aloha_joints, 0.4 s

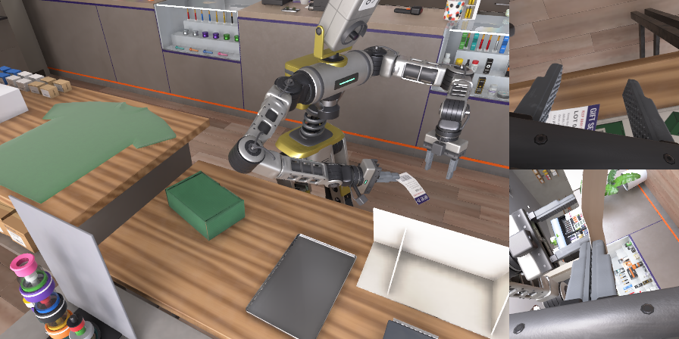R joints 69 64 -107 125 -90 -16 71, 398 -67 176, 49 86 -16, -22 -6 -97, 0. L joints 86 23 -85 92 83 -92 -22, 469 61 181, 6 0 -100, 100 0 6, 62. Torso joints 439. Base. Camera 892 -955 892, -66 47 -58, 60 80 -4
[1.494, 0.406, -1.478, 1.599, 1.449, -1.609, -0.391, 0.56, 1.199, 1.120, -1.874, 2.178, -1.564, -0.279, 1.237, 0.00, 0.439, 0.000, 0.000, 0.000]

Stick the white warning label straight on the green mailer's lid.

[1.492, 0.407, -1.477, 1.597, 1.449, -1.607, -0.393, 0.56, 1.230, 1.036, -1.867, 2.110, -1.568, -0.260, 1.285, 0.00, 0.439, 0.000, 0.000, 0.000]
